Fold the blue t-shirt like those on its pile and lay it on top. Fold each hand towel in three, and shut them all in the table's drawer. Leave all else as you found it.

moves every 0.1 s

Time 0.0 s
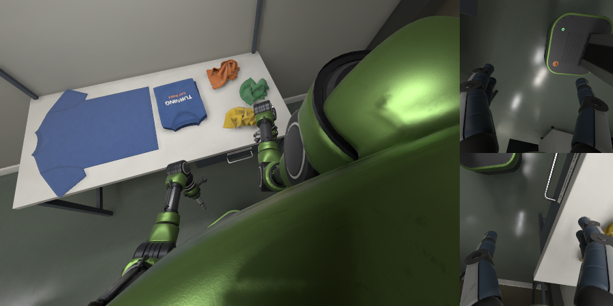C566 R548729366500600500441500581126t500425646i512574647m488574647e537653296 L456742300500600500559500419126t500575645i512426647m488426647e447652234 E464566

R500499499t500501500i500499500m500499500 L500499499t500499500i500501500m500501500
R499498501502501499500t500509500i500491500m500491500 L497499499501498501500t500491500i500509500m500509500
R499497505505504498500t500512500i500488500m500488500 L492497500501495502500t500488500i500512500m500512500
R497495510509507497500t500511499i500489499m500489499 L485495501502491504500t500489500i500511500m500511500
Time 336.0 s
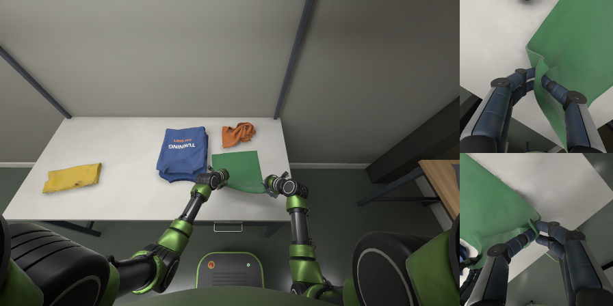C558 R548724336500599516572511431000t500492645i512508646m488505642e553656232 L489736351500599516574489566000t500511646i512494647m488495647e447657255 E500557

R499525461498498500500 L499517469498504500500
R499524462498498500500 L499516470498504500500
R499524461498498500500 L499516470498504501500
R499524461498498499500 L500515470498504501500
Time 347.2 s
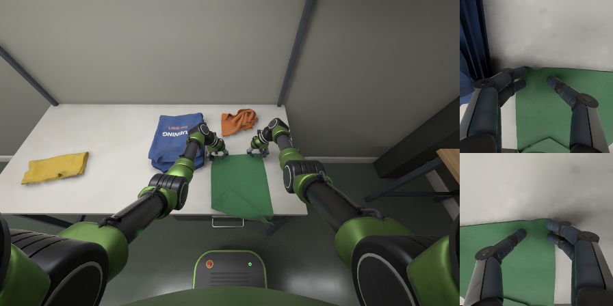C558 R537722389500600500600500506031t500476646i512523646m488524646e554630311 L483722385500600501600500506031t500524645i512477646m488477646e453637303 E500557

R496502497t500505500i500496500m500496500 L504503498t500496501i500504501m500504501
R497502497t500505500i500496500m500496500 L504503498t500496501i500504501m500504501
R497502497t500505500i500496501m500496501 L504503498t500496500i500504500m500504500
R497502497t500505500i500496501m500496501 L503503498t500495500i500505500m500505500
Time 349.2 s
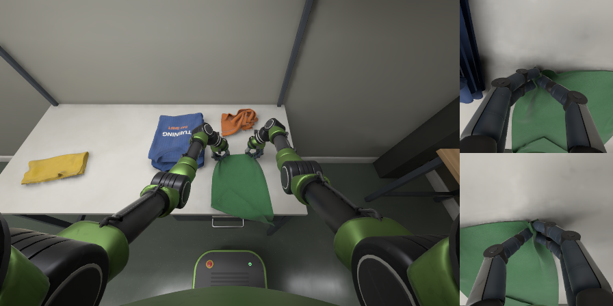C558 R534722389500600500600500506000t500486645i512503646m488504646e553630311 L487722385500600501600500506000t500509644i512496646m488493646e454636304 E500557

Lm500520489
R500502497 Lt500475485
R500501497 L500501497
R501495496501502500500 L500495496
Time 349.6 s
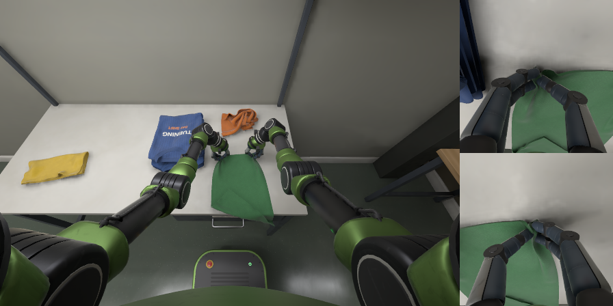C558 R534722389500600500600500506000t500487645i512502646m488503646e553630311 L487722385500600501600500506000t500509644i512496646m488493646e454636304 E500557

R502486494502504500500 L500486495501499500500
R503471494502506500500 L500472496502498500500
R503457494502506500500 L500459496502497500500
R503449494502506500500 L501450497502498500500
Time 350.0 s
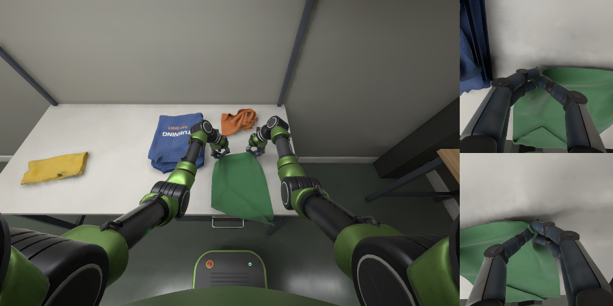C558 R534712387500600502600500500000t500488645i512502646m488503645e553638301 L487713384500600503600500508000t500509644i512497646m488493646e454641297 E500557

R503448495502505500500 L501448498502498500500
R504448497504507500500 L502448500504496500500
R504449500505508501500 L502449502505495499500
R504449501506509501500 L502449503506494499500
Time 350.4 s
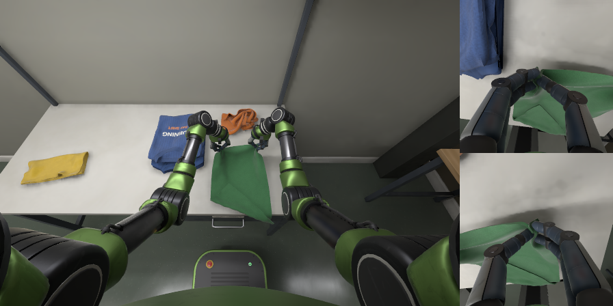C558 R536695386500600507600500492000t500488645i512502646m488503645e554643295 L487695385500600508599499512000t500509644i512497646m488493646e453643293 E500557

R503448501506508502500 L502448503506494499500
R503448502506508501500 L502449503505495499500
R503449503505507501500 L503449504505495499500
R503449504504506501500 L503449506504496499500
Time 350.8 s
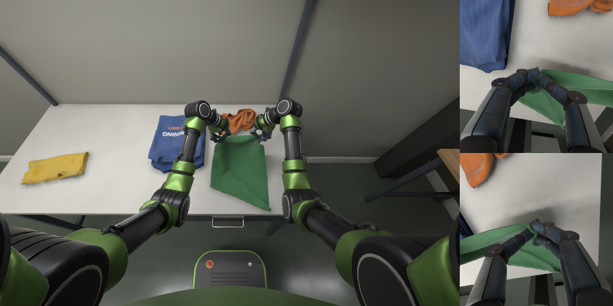C558 R537678388500599514598503483000t500488645i512501646m488503645e554644293 L488678386501599514598497518000t500509644i512497646m488494645e453644293 E500557

R503449505504506501500 L503449506504496500500
R503449504504505501500 L502448506504496500500
R503448504504505501500 L503448505504496499500
R503448504504505501500 L503448505504496499500
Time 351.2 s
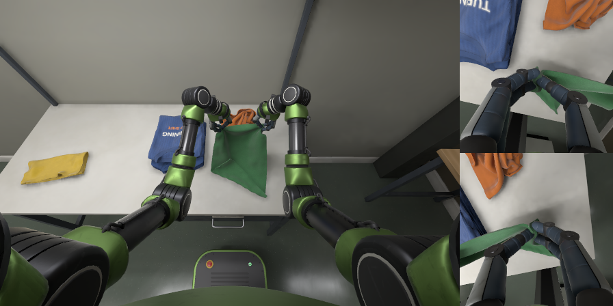C558 R538660390499598519597505477000t500488645i512501646m488503645e554642295 L489660389501598519597495523000t500509644i512497646m488494645e455641296 E500557

R502448504503505501500 L503449505504497499500
R502448505503505501500 L503448506504497500500
R503449505503505500500 L503449506503497500500
R503449505504505500500 L503449506503497500500
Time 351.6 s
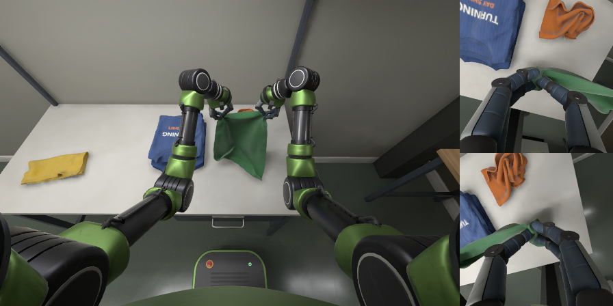C558 R539643392500597522596507471000t500488645i512501646m488503645e555638301 L490643391500597523596494526000t500509644i512497646m488494645e457637301 E500557

R503449505504504500500 L503448506503497499500
R503448505503504501500 L502448506503497499500
R503448504503504501500 L502448506503497499500
R502448504503504501500 L502449506503497500500
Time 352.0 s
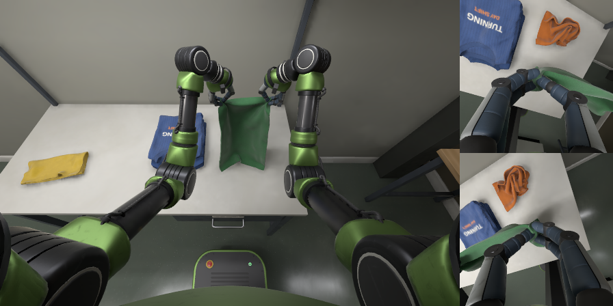C558 R540626394500596526594509467000t500488645i512501646m488503645e555632308 L491626394501596526595492529000t500509644i512497646m488494645e459631309 E500557

R502450504503504501500 L503450506503497500500
R502457504503504500500 L502457505503497500500
R502466502502503500500 L502466503
R501479501 L501479501
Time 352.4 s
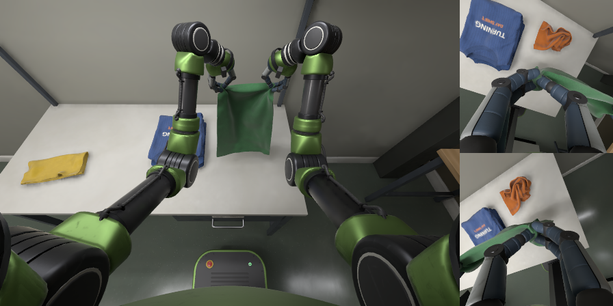C558 R541612395501596529593510464000t500488645i512501646m488503645e555625315 L492612396500596529594491531000t500509644i512497646m488494645e461623315 E500557

L500489499501499500500
hold
hold
hold
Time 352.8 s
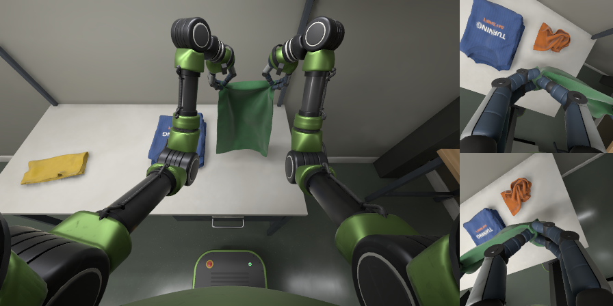C558 R541611396501596529593510464000t500488645i512501646m488503645e555624316 L492611396499596530594491532000t500509644i512497646m488494645e462622316 E500557

hold
hold
hold
hold
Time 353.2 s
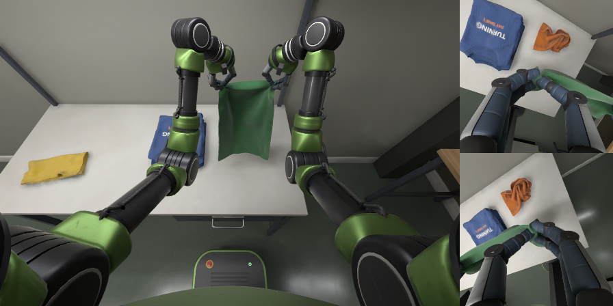C558 R541611396501596529593510464000t500488645i512501646m488503645e555624316 L492611396499596530594491532000t500509644i512497646m488494645e462622316 E500557

hold
hold
hold
hold
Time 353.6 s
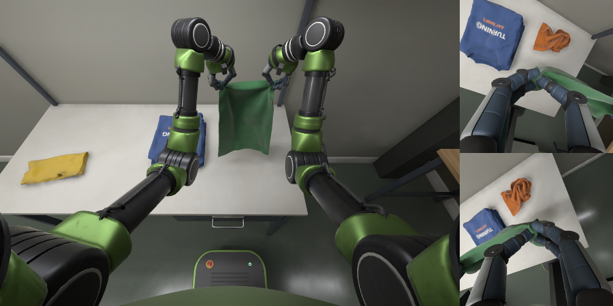C558 R541611396501596529593510464000t500488645i512501646m488503645e555624316 L492611396499596530594491532000t500509644i512497646m488494645e462622316 E500557

hold
hold
hold
hold
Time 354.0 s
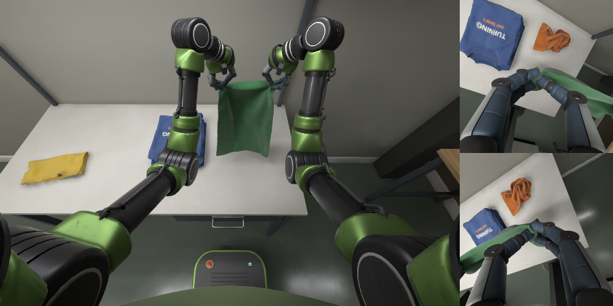C558 R541611396501596529593510464000t500488645i512501646m488503645e555624316 L492611396499596530594491532000t500509644i512497646m488494645e462622316 E500557

hold
hold
hold
hold
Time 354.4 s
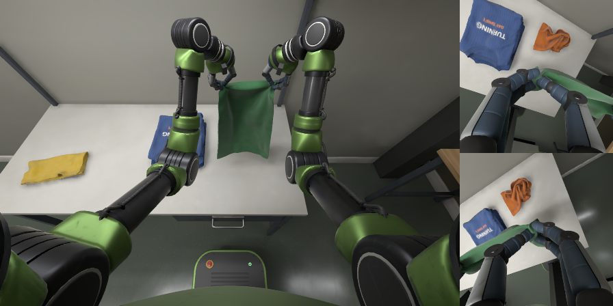C558 R541611396501596529593510464000t500488645i512501646m488503645e555624316 L492611396499596530594491532000t500509644i512497646m488494645e462622316 E500557

hold
hold
hold
hold
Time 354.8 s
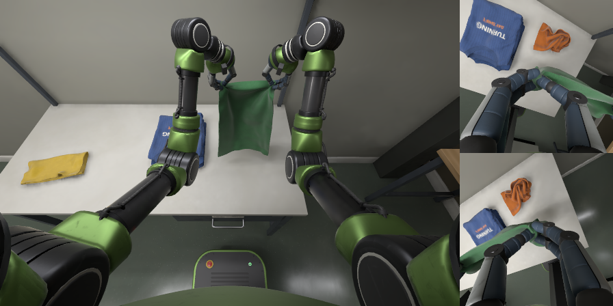C558 R541611396501596529593510464000t500488645i512501646m488503645e555624316 L492611396499596530594491532000t500509644i512497646m488494645e462622316 E500557

hold
hold
hold
hold
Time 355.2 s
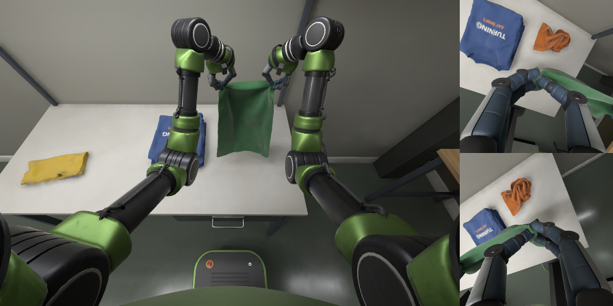C558 R541611396501596529593510464000t500488645i512501646m488503645e555624316 L492611396499596530594491532000t500509644i512497646m488494645e462622316 E500557

hold
hold
hold
hold
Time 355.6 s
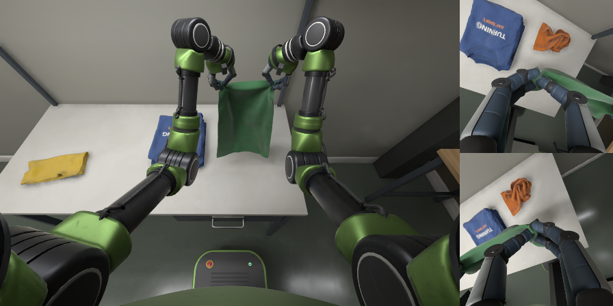C558 R541611396501596529593510464000t500488645i512501646m488503645e555624316 L492611396499596530594491532000t500509644i512497646m488494645e462622316 E500557

hold
hold
hold
hold
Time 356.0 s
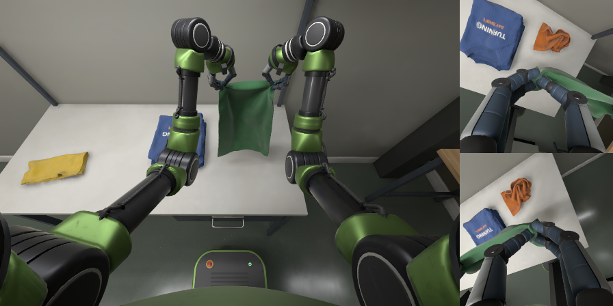C558 R541611396501596529593510464000t500488645i512501646m488503645e555624316 L492611396499596530594491532000t500509644i512497646m488494645e462622316 E500557

hold
R500502505 L500503506
R500507513 L501507513
R501513523 L502514524
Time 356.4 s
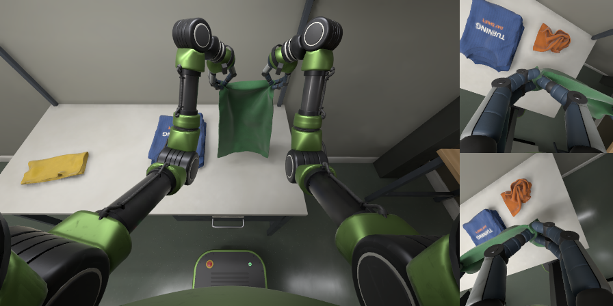C558 R541612399501596529593510464000t500488645i512501646m488503645e556624316 L493612399499596529594491532000t500509644i512497646m488494645e462622317 E500557

R501519531 L503518531
R502524534 L503524534
R501527531 L503527531
R501528513500500500500 L502528514500500499500
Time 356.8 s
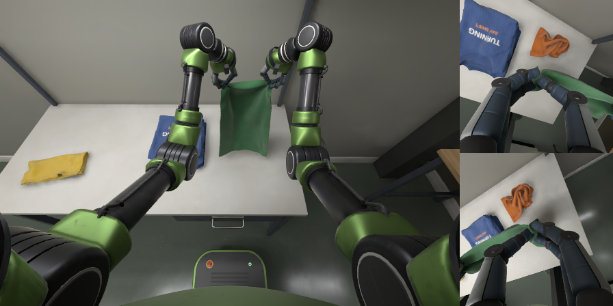C558 R542621409501596529593510464000t500488645i512501646m488503645e556621318 L494621409499596529594491532000t500509644i512497646m488494645e461619318 E500557

R500527493499500500500 L501527493499500499500
R500524473498500500500 L499524473498500499500
R500519462 L499519462498500500500
R500514456 L499515457
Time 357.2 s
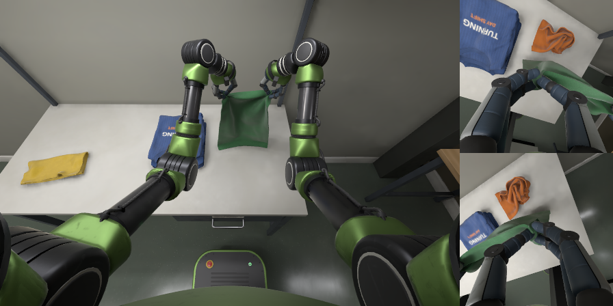C558 R542629401501596527593509464000t500488645i512501646m488503645e556628312 L494629402500596527594491532000t500509644i512497646m488494645e461625313 E500557

R499512455499501500500 L500513455
R499511455 L500512455
R499511455 L499510455
R499510455 L499510454
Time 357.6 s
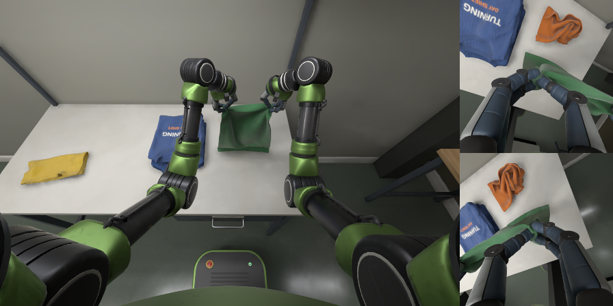C558 R542633387501596527592509463000t500488645i512501646m488503645e556637302 L494633387500596527594491532000t500509644i512497646m488494645e460635303 E500557

R499510454 L499510454
R499511454 L499511454
R500513455 L499513455
R500515456 L499515456
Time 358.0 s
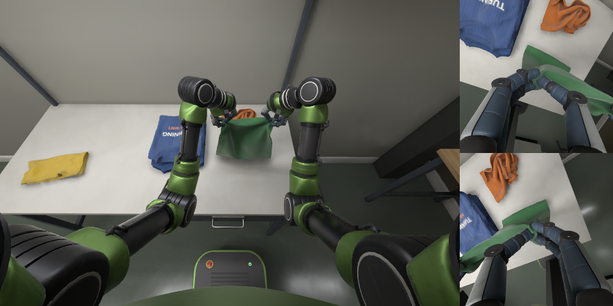C558 R541637372501596527592509463000t500488645i512501646m488503645e555645291 L494637372500596527594491532000t500509644i512497646m488494645e458643293 E500557

R500516457 L499517457
R500518457 L500518457
R500519458 L499519458
R499521458 L499520458
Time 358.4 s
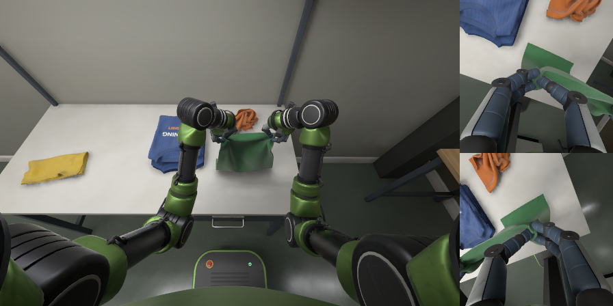C558 R542643358501596527592509463000t500488645i512501646m488503645e555651277 L494643358500596527594491532000t500509644i512497646m488494645e456650280 E500557

R499521459 L499521459
R499522459499499500500 L499523459499501500500
R500523460498499500500 L499523460498501500500
R500524461498499500500 L500525461497501500500
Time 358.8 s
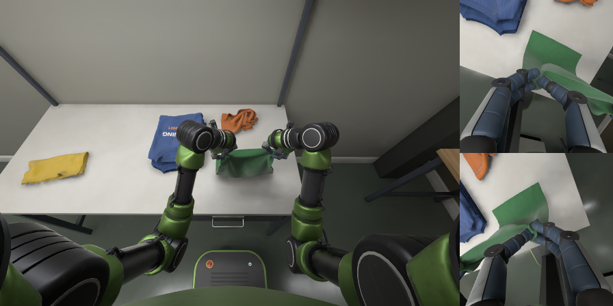C558 R541651345501597525593509463000t500488645i512501646m488503645e555656262 L493651345500597526595492531000t500509644i512497646m488494645e452655266 E500557

R500525461497499500500 L500525462497501500500
R499526462497498500500 L500527462497501500500
R499528463 L499527462498502500500
R499529464497498499500 L499529464497502501500
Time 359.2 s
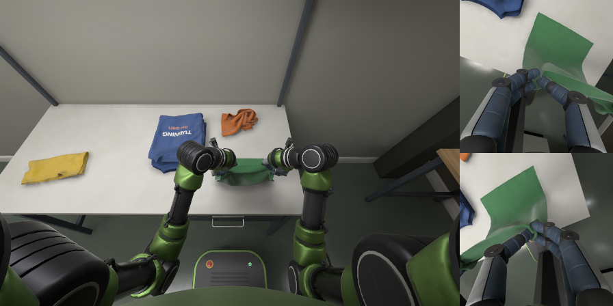C558 R541660332500597523593508465000t500488645i512501646m488503645e554657245 L493660332500597523595493530000t500509644i512497646m488494645e447657252 E500557

R500530465497498499500 L499530465497502501500
R500531467496497499500 L499532467496503501500
R500533469495495499500 L499533469495504500500
R500534470495494499500 L499534471495504500500
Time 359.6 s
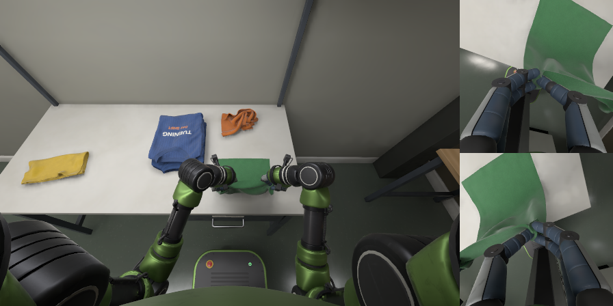C558 R541671322501598518595505469000t500488645i512501646m488503645e553656231 L493671322500598518596495527000t500509644i512497646m488494645e441657241 E500557

R500536471494494499500 L499535472494504500500
R500537473494494499500 L500537472494505501500
R500537475494494499500 L500537474494505501500
R500531479495494499500 L500532479496504501500
